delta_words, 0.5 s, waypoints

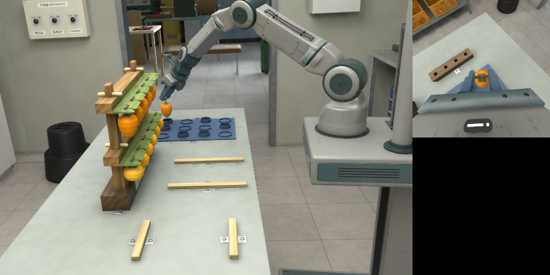R -198 455 1681, -52 78 34, 55 0 83, 30. Base. Camera 581, -2 36 93, 100 5 0

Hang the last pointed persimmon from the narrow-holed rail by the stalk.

R right 39 up 116 near 152 ccw 16 tipleft 1 close 1 B500500500
